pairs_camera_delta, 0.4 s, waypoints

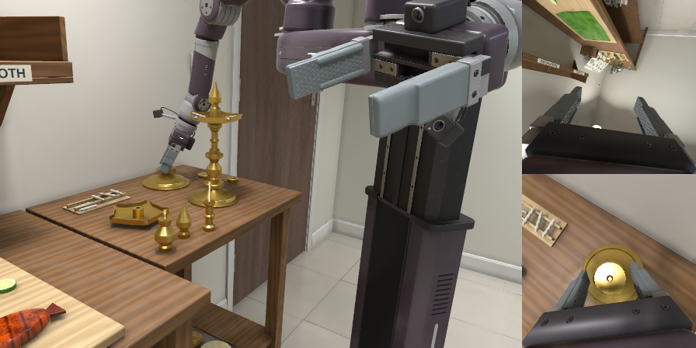R -294 -27 1277, -49 86 16, -18 -28 94, 74. L 59 -61 314, -87 37 -32, 46 38 -80, 94. Base. Camera 403, 5 -96 -28

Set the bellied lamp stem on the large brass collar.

R: position x=+2 y=-28 z=-8 rotation rx=+0.0 ry=+0.6 rz=+0.0 | L: position x=+0 y=+0 z=+0 | base forward=+0 left=+0 turn_left=+0.0
